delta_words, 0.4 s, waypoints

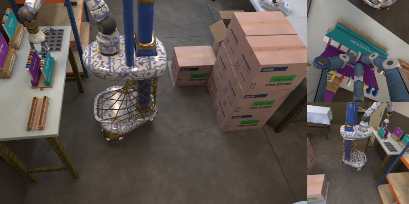R -598 981 1066, 1 100 2, 15 1 -99, 13, tips 0 -16 145, 11 10 145, -10 8 144. Base. Camera 1915, 4 80 59, 100 -6 0

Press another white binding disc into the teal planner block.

R left 1 up 10 away 1 cw 1 open 6t500499501i504500501m496501502 B500500500
